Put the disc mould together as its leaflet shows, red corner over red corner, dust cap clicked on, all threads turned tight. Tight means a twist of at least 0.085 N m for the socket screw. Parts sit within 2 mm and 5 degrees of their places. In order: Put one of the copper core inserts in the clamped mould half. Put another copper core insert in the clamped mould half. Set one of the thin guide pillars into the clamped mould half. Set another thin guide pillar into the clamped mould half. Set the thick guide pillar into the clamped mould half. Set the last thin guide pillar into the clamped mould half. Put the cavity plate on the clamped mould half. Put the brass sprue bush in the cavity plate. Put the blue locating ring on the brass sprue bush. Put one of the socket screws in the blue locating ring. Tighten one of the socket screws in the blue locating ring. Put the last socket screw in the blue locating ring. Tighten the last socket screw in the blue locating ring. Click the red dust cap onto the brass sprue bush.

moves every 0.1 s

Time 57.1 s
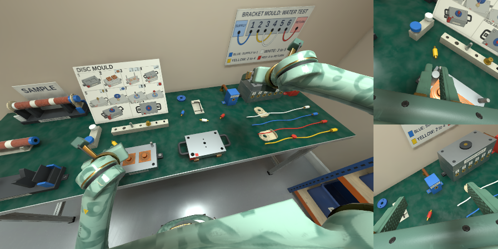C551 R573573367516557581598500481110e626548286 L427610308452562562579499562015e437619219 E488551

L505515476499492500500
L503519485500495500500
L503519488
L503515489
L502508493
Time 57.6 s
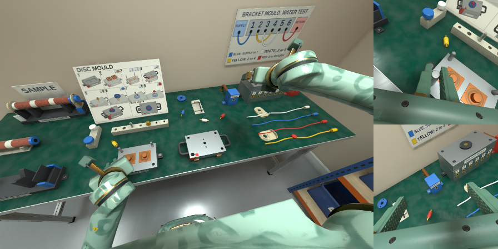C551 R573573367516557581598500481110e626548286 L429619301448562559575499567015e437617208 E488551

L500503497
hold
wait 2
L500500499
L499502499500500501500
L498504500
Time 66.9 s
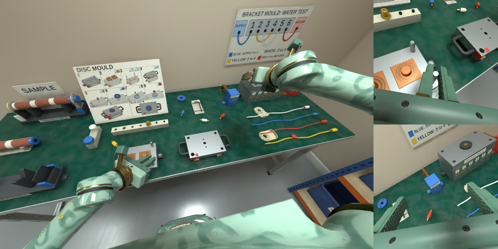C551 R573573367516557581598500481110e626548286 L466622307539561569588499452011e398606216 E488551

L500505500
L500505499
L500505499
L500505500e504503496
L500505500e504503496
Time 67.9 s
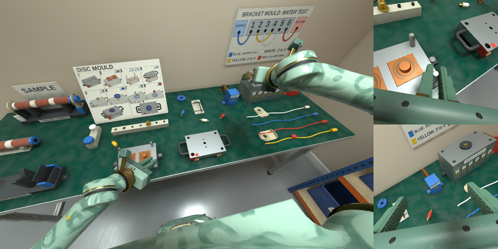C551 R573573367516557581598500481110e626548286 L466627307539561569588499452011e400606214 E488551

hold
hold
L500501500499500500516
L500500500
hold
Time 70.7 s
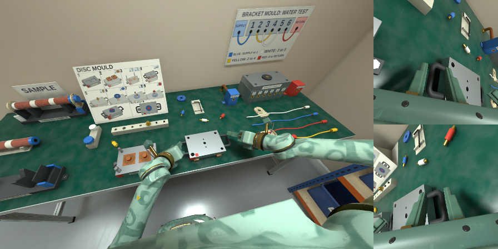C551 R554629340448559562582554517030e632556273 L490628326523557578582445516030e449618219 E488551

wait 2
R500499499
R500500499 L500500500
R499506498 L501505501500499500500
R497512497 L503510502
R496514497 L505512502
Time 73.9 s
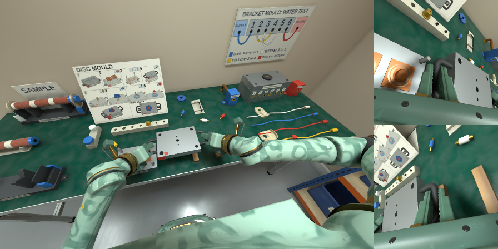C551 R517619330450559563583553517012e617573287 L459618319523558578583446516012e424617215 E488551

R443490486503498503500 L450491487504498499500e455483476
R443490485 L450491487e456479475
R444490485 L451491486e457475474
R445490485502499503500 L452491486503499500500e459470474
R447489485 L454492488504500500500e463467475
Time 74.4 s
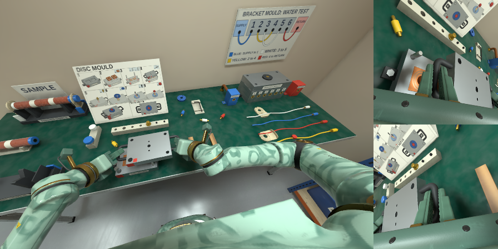C551 R491619324449558564583553518012e591592295 L434618313522557579582446516012e399603202 E488551

R451489486502499503500 L458492489e469467477
R458491488 L465491490503500500500e475470481
R472495491 L479495493
R485499494 L492499496503500500500
R494497496 L500497498
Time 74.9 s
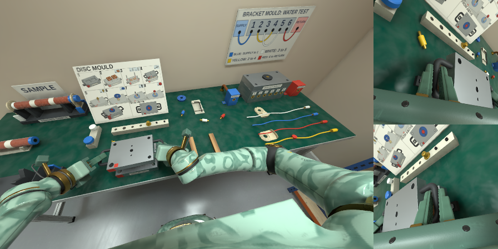C551 R474621320449557564583553519012e573599295 L417621308521556580582446516012e388590194 E488551

R497492496
hold
hold
R497490497502499502500
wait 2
R498491497
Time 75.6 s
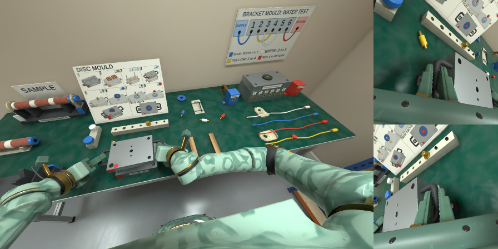C551 R473621320449557565583553519012e572599295 L417621308521556580582446516012e388590193 E488551

R498493497501500503500 L505492500
R499495497 L506493501503501501500
R499495497502500504500 L506493501
R498495497 L506492500503501500500
R498495497 L506493500503501500500
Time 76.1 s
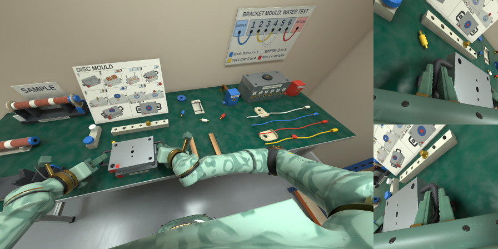C551 R474624320448555565582554519012e574600294 L417623309520556580584448515012e389591194 E488551

R498495497 L505494500
R497496497 L505495499
R497496497 L505495499
R497495497 L505495499
R497495498 L505495500
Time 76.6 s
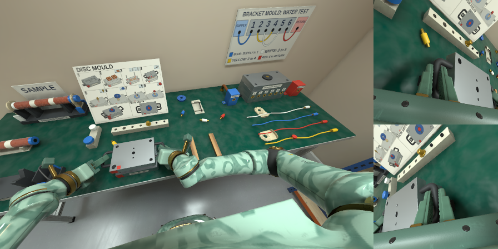C551 R474627320448555565582554519012e574600294 L417625309520556581584448515012e390592193 E488551

R497495498 L505495500
R497495497 L505495499
R497495497 L505495499
R497495497 L505495499
R497495498501500503500 L505495500
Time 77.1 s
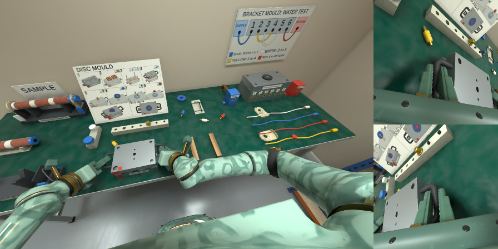C551 R474629320448555565582554519012e574601293 L417628309520556581584448515012e390593193 E488551

R497496498 L505495500
R497495497e498499502 L505496499
R497495497 L505495499
R497495498 L504495499
R497495498 L505495499
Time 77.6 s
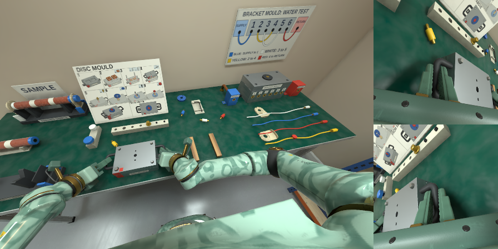C551 R474633320448555565581555519012e575600293 L417631309520556581584448515012e391594193 E488551

R497495498 L505495499
R497496497 L505496499
R497497497 L505498499
R497498497
R501495498500500500500 L500499499500500500500
hold
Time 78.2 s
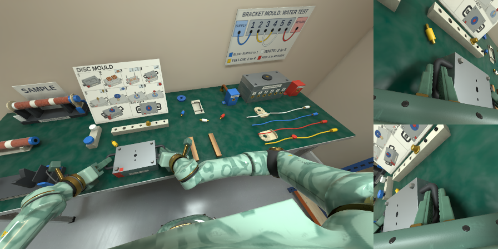C551 R474633320447554565581555519012e574601293 L417631309520555581584448515012e391594194 E488551

hold
hold
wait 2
R501495499500500500518 L500499499500500500518
R502499500 L499499499
R503501500 L497499499
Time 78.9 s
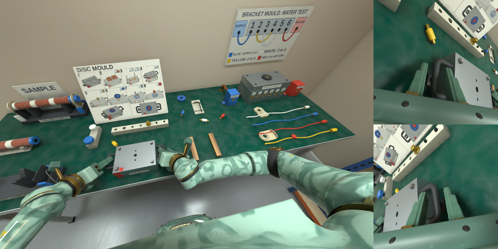C551 R474633321448555565581555519030e574601294 L416631309520555581584447515030e390593194 E488551

hold
R501499500
hold
hold
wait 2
R505491501 L496491498
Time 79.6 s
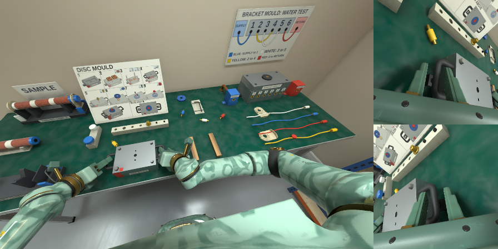C551 R475632321448555565581555519030e575600294 L416631309520555581584447515030e390593194 E488551

R510483502 L492482498
R513478504501501500500 L493474499
R517475507501502498500 L499472504500500502504e494495504
R529474513501503495500 L513481520500499507500
R540475519501505493500 L527492538500499512500
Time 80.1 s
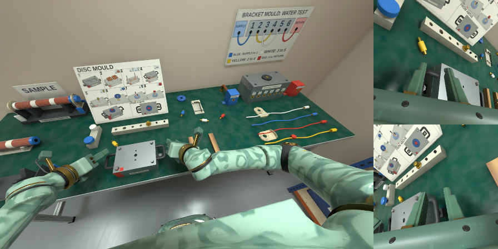C551 R487620326453556568585551517030e583596296 L417620315516556581587454515034e388592198 E488551

R549474524501507492500 L534496548500499514500e536547560
R553472526502508491500 L536498550499498515500e543542564
R554471526502508490500 L538499550499498516500e547531565
R554471527502507490500 L538499549500499516500e547520561
R554471526502507490500 L536500548500499516500
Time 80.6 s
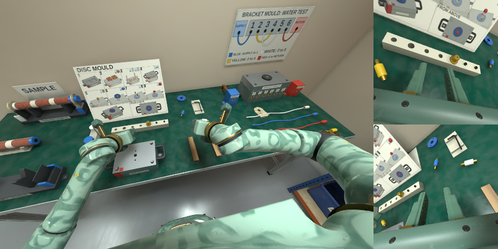C551 R515605339472560575593535507030e600583298 L437619342497558581596481518034e410611231 E488551

R554471526502508490500 L535500547499499515500
R555470526502508490500 L531502541499499513500
R555470526502508491500 L525507531500499510500
R554470526502508491500 L515513518500499507500
R553470525502508490500 L507515507500500503500
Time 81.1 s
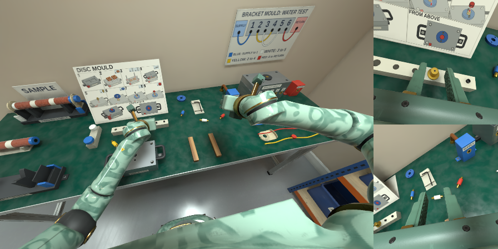C551 R544589354494561579598518494030e616565294 L449623359483557580598500520034e426610253 E488551

R552470524502508490500 L502511501
R551471523502507491500
R546474521502506492500
R539478517501506493500 L500500500
R529483513501505495500
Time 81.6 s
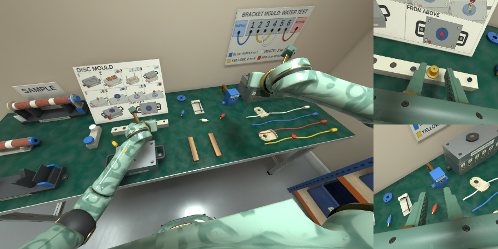C551 R569575365513558580598503483030e625553287 L450625360484557580598500520034e426610252 E488551

R521488510501503496500
R512492505
R504497501
hold
hold
L499505504
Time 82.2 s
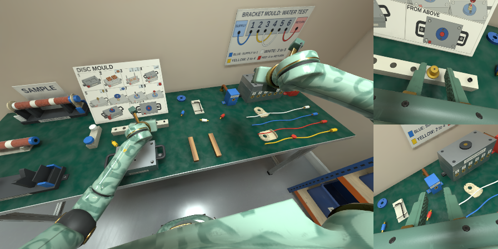C551 R574573367515557581598500481030e626551286 L450625360484557580598500520034e426610252 E488551

L498510508501499500500
L498510509
L498508507
L498507504
L499506503
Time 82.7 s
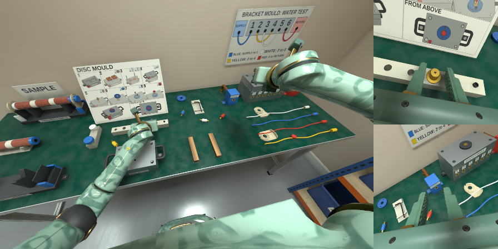C551 R573573367515557581598500481030e626551286 L449630364483557581598500521034e426609255 E488551

hold
hold
L500500500
L500500500500500500477
hold
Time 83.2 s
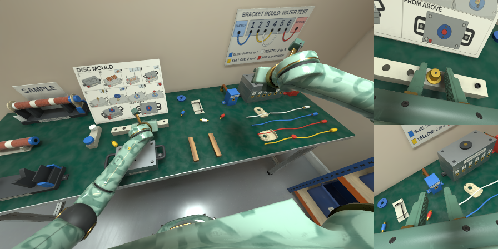C551 R573573367515557581598500481030e626551286 L449631364483557581598500521018e426609255 E488551

hold
hold
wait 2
L500490499500500500490
L500480499
L500472500
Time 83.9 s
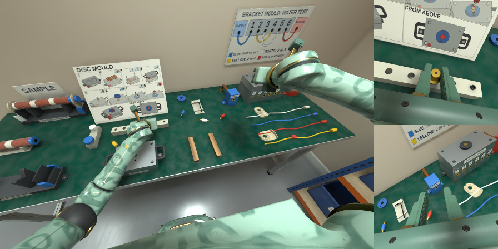C551 R573573367515557581598500481030e626551286 L449627364483557581598500521017e426609256 E488551

L500468497e505499503
L499466483e504504493
L498470466e501510481
L496481450e497514466
L495493440e494515454
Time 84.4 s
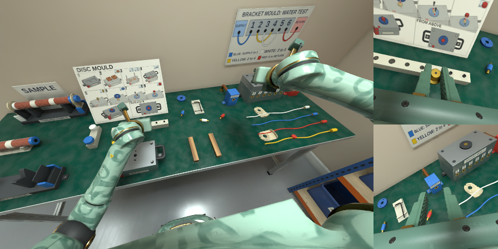C551 R573573367515557581598500481030e626551286 L448612347484556581598499520017e426612248 E488551

L495499438e492513448
L496501437e491509446
L497502443e490504449
L497503451e490500454
L498509468e490497466
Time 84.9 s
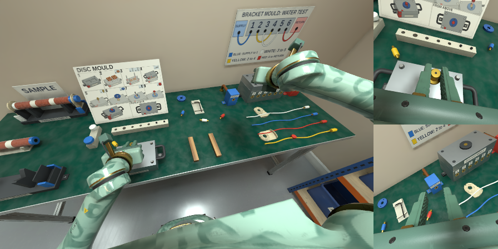C551 R573573367515557581598500481030e626551286 L445613317483556581598499521017e421616221 E488551

L499513484e491497480
L499510494e494498490
L500504498500501500500e498500497
Le499500499
L500499500500500500500
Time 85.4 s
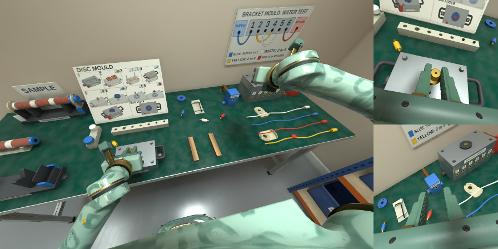C551 R573573367515557581598500481030e626551286 L445616315484557581598499520017e418615215 E488551

hold
hold
L500500499
L500502499
L499503499
L499503499
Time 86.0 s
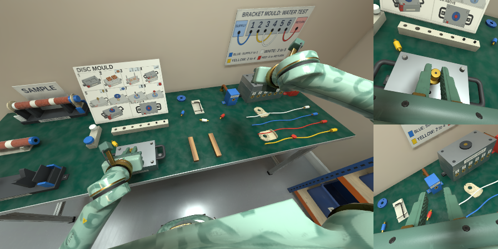C551 R573573367515557581598500481030e626551286 L445617315484557581598499520017e418615215 E488551

L500503499
L500503500
L500504500
L500504499
L500505500
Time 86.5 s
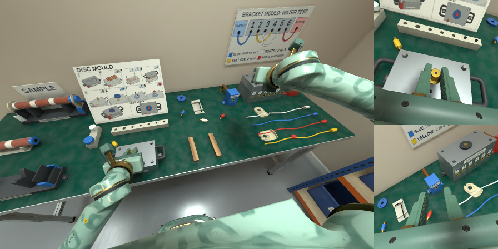C551 R573573367515557581598500481030e626551286 L445619315484557581598499520017e417615214 E488551

L500505500
L500505499
L500505499
L500505500
L500505500
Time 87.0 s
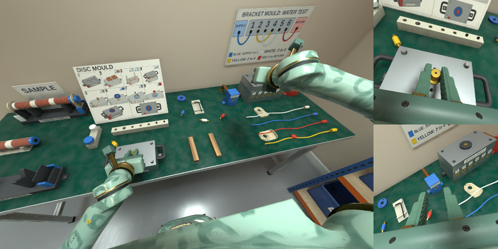C551 R573573367515557581598500481030e626551286 L445622315484557581598500520017e416614213 E488551

L500505500
L500504499
L500504499
hold
hold
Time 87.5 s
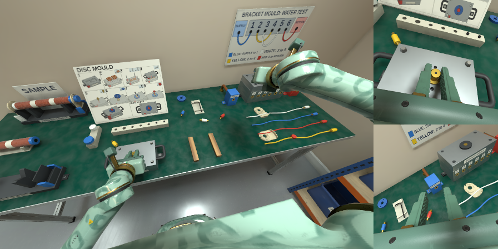C551 R573573367515557581598500481030e626551286 L445624315484556581598499520017e415614213 E488551

hold
L500502500499500500517
L500501500
hold
hold
hold
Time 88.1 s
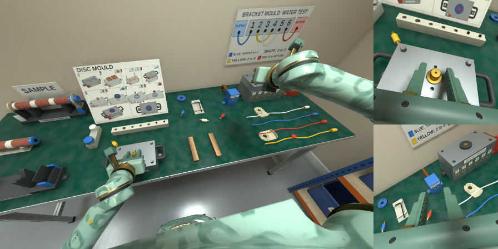C551 R573573367515557581598500481030e626551286 L445624315484557581598499520034e416614213 E488551

hold
hold
L500490500
L497480500
L485474502500497500500
L471471505500494500500
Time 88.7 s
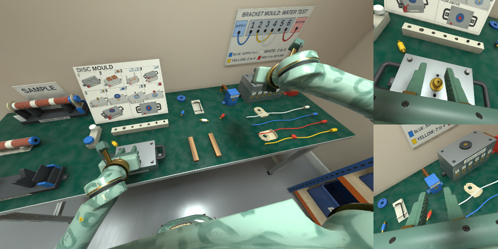C551 R573573367515557581598500481030e626551286 L440615316481557580597499523034e416614215 E488551

L459468508500493500500
L453467510500492500500
L450465510500491500500
L449464509500490500500e498498527
L450464508500490500500e498497530
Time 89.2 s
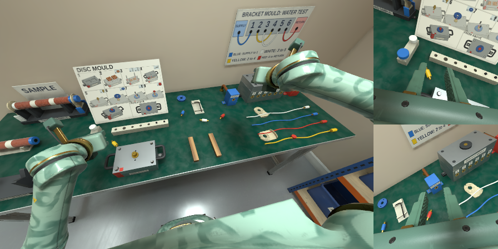C551 R573573367515557581598500481030e626551286 L414597321469557576592499538034e413613226 E488551

L450465507500490500500e495494533
L450466507500491500500e492491535
L451466508500491501500e491487536
L454467508500491501500
L458470507500492500500
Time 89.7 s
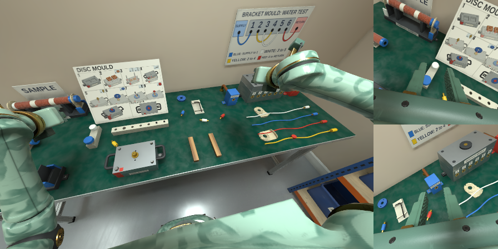C551 R573573367515557581598500481030e626551286 L388578325457557570585499553034e409608244 E488551

L468477504500494500500
L478483503500495501500
L489492501
L497497500
hold
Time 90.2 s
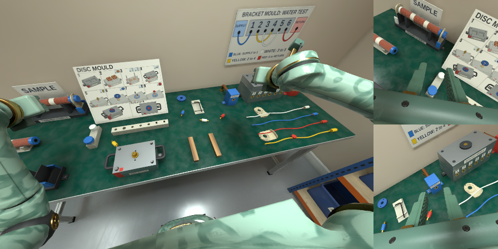C551 R573573367515557581598500481030e626551286 L380573326453557567582500557034e405603251 E488551

hold
L500501500
R500504500e500503501 L500505500e492502496
R500512500e500511502 L500511500e482504493
R499519501e500520503 L499518501e475508491
R500524501499500500500e500525503 L499524501e472510488
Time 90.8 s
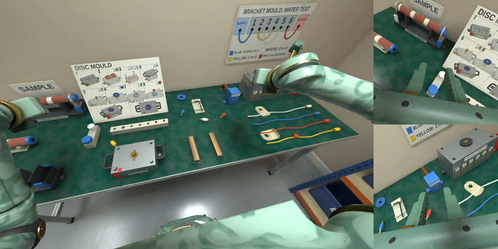C551 R574574366515557580598500481030e626552285 L380574325453557567582500557034e398601246 E488551

R500528500e501526502 L500528500500500499500e471509485
R501525500e501523502 L500524500e476508489
R501520499e501521503 L500520500e480509494
R500519500e501520503 L500519500e480508495
R500522500e501521503 L500521500e479506493
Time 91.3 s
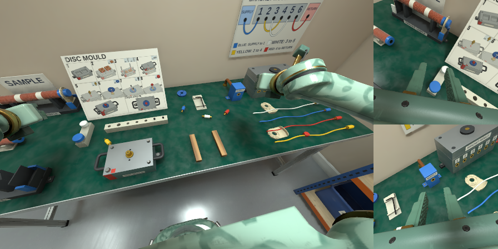C551 R575575360515558580598500481030e628552281 L381575320453558567582500558034e387594235 E488551

R500520500e501520502 L500520500e479503493
R500520499e501519502 L500519499e477499492
R500519499e502519502 L500518499e475493491
R500516499e502518502 L500515499e474487491
R501511498501500500500e502516503 L501510499501500500500e474481494
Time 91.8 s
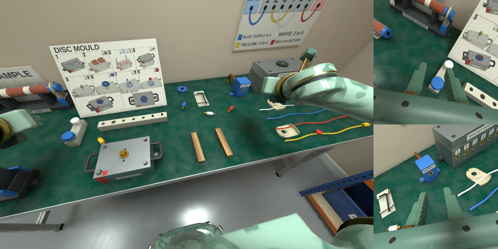C551 R576574355515558580598500481030e630552277 L382574315453558567582500557034e375581226 E488551

L501503499e478475493
L500499499e489481495
R500498499 L500498498e498492497
Le500500499
R500501500
